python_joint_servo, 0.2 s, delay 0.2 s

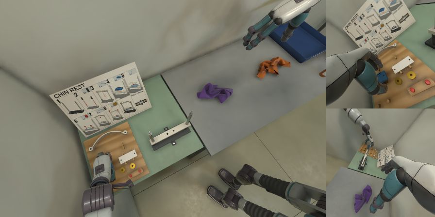R joints 86 82 -46 127 106 -72 -9, 513 -308 436, 0 0 -100, 59 81 0, 119, tips 21 -14 152, 30 130 154, 6 130 155. L joints 82 70 -83 99 61 -38 16, 717 433 84, 4 11 -99, -93 37 0, 63, tips 21 -16 153, 34 -99 155, 9 -99 154. Torso joints 506. Base. Camera 501 276 837, 28 -29 -91, -75 -66 -2
right.servo_j([1.500, 1.434, -0.808, 2.208, 1.847, -1.254, -0.158])
right.gripper.move(0.119)
right.move_thumb(0.021, -0.014, 0.152)
right.move_index(0.030, 0.130, 0.154)
right.move_middle(0.006, 0.130, 0.155)
left.servo_j([1.438, 1.223, -1.451, 1.723, 1.063, -0.668, 0.276])
left.gripper.move(0.063)
left.move_thumb(0.021, -0.016, 0.153)
left.move_index(0.034, -0.099, 0.155)
left.move_middle(0.009, -0.099, 0.154)
torso.move(0.506)
base.move(0.000, 0.000, 0.000)

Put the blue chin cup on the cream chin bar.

right.servo_j([1.499, 1.436, -0.809, 2.208, 1.848, -1.253, -0.159])
left.servo_j([1.449, 1.176, -1.454, 1.586, 1.146, -0.630, 0.147])
left.move_index(0.034, -0.100, 0.155)
left.move_middle(0.009, -0.100, 0.154)
